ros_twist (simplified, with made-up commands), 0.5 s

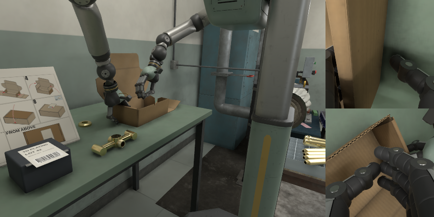R 433 53 127, -1 58 -81, 41 74 53, 0, tips 0 -8 144, 23 3 146, 0 7 148, -23 2 146. L 498 145 23, 0 -27 -96, -2 96 -27, 28, tips 0 22 144, 23 -23 147, 0 -23 147, -23 -23 147. Base. Camera -156 791 336, 52 -81 -28, -84 -55 2

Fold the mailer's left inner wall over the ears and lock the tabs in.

right_twist: {linear: {x: 0.000, y: 0.000, z: 0.000}, angular: {x: 0.00, y: 0.00, z: 0.00}}
right_gripper: {position: 0.000}
right_thumb: {thumb_x: 0.000, thumb_y: 0.000, thumb_z: 0.000}
right_index: {index_x: 0.000, index_y: 0.000, index_z: 0.000}
right_middle: {middle_x: 0.000, middle_y: 0.000, middle_z: 0.000}
right_ring: {ring_x: 0.000, ring_y: 0.000, ring_z: 0.000}
left_twist: {linear: {x: -0.001, y: -0.001, z: 0.009}, angular: {x: 0.01, y: 0.01, z: 0.00}}
left_gripper: {position: 0.040}
left_thumb: {thumb_x: 0.000, thumb_y: 0.007, thumb_z: 0.000}
left_index: {index_x: 0.000, index_y: -0.006, index_z: 0.000}
left_middle: {middle_x: 0.000, middle_y: -0.007, middle_z: 0.000}
left_ring: {ring_x: 0.000, ring_y: -0.007, ring_z: 0.000}
cmd_vel: {linear: {x: 0.000, y: 0.000}, angular: {z: 0.000}}
